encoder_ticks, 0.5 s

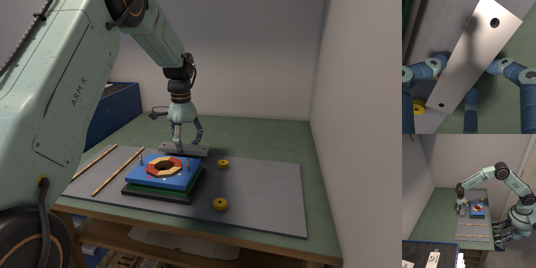R joints -1 33 80 0 56 2, 557 15 51, 1 0 -100, 100 0 1, 49, tips 0 -37 147, 25 17 146, -24 18 146. Torso joints 190. Base. Camera -138 -256 417, 87 27 -41, 28 -96 -4
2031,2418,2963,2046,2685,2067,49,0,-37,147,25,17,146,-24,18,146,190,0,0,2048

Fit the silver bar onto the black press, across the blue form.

2028,2217,3162,2045,2688,2071,34,0,-24,144,20,7,143,-21,6,143,190,0,0,2048
